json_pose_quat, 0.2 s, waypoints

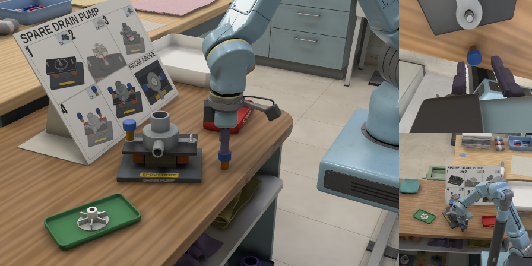R 341 354 62, 1 0 -100, 49 -87 0, 40. Camera -48 1151 547, 43 -78 -46, -87 -49 1
{"arm": {"position": [0.341, 0.354, 0.062], "rotation": [0.001, -0.967, -0.254, -0.003], "gripper": 0.040}}

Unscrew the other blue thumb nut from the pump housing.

{"arm": {"position": [0.360, 0.360, 0.103], "rotation": [0.001, -0.992, -0.130, -0.003]}}
